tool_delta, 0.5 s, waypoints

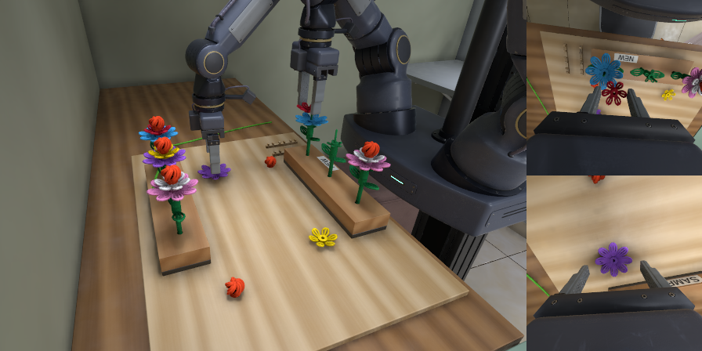R -111 371 677, 0 100 0, 24 0 -97, 94. L 105 240 685, 0 100 0, 39 0 -92, 48. Base. Camera 432, 1 53 85, 100 -2 0

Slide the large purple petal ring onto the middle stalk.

R502499534500500505500 L518484503500500500499 B500500500
